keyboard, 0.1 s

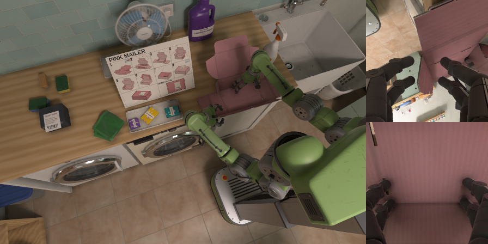R 391 1105 660, 0 100 0, -95 0 -32, 112, tips 18 -64 147, 18 63 146, -18 65 146, -18 -64 146. L 218 1084 468, 61 69 40, -14 -41 90, 40, tips 18 28 147, 18 -28 147, -18 -28 146, -18 28 146. Base. Camera 2021, 2 93 36, 100 -2 0

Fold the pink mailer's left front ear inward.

R> x15 L> r5 w12 k1 e1 j1 x1 middle 0 1 0
